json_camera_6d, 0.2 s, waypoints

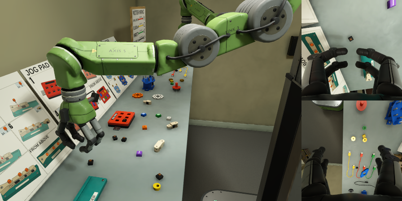R 206 -310 1323, 1 92 39, -100 -2 8, 126, tips 18 -74 147, 18 74 147, -18 74 147, -18 -74 147. L -193 131 621, 1 92 39, 90 16 -40, 18, tips 18 17 130, 18 -17 130, -18 -17 130, -18 17 130. Base. Camera 445, -1 -92 -40
{"right": {"position": [0.206, -0.310, 1.323], "rotation": [-0.078, 0.393, -0.916, -0.997, -0.023, 0.076], "gripper": 0.126, "thumb": [0.018, -0.074, 0.147], "index": [0.018, 0.074, 0.147], "middle": [-0.018, 0.074, 0.147], "ring": [-0.018, -0.074, 0.147]}, "left": {"position": [-0.193, 0.131, 0.621], "rotation": [0.430, -0.357, 0.830, 0.903, 0.160, -0.399], "gripper": 0.018, "thumb": [0.018, 0.017, 0.130], "index": [0.018, -0.017, 0.130], "middle": [-0.018, -0.017, 0.130], "ring": [-0.018, 0.017, 0.130]}, "base": [0.000, 0.000, 0.000]}

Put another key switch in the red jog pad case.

{"right": {"position": [0.205, -0.310, 1.324], "rotation": [-0.076, 0.392, -0.917, -0.997, -0.024, 0.073], "gripper": 0.126, "thumb": [0.018, -0.074, 0.147], "index": [0.018, 0.074, 0.147], "middle": [-0.018, 0.074, 0.147], "ring": [-0.018, -0.074, 0.147]}, "left": {"position": [-0.191, 0.142, 0.628], "rotation": [0.317, -0.374, 0.872, 0.948, 0.114, -0.296], "gripper": 0.018, "thumb": [0.018, 0.017, 0.130], "index": [0.018, -0.017, 0.130], "middle": [-0.018, -0.017, 0.130], "ring": [-0.018, 0.017, 0.130]}, "base": [0.000, -0.001, 0.000]}
